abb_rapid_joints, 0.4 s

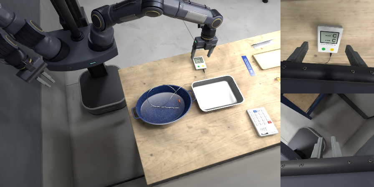R joints -20 2 -3 125 -14 42 -21, 364 -126 172, 25 24 -94, 71 -71 0, 18. L joints 35 45 -54 61 44 70 88, 354 696 67, 21 -3 -98, 14 99 0, 90. Torso joints 523. Camera 819 210 819, -40 9 -91, 27 96 -2
T_ROB_R: MoveAbsJ [-20.5,1.5,-3.4,125.3,-13.7,41.7,-21.2], vmax, fine, tool0;
T_ROB_R: g_MoveTo 18.2;
T_ROB_L: MoveAbsJ [35.3,44.6,-54.4,60.6,44.4,69.7,87.9], vmax, fine, tool0;
T_ROB_L: g_MoveTo 90.1;
Set_torso [522.9];

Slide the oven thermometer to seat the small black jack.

T_ROB_R: MoveAbsJ [-20.5,1.6,-3.4,125.3,-13.8,41.7,-21.1], vmax, fine, tool0;
T_ROB_L: MoveAbsJ [30.2,36.3,-57.8,59.3,38.5,77.7,92.2], vmax, fine, tool0;
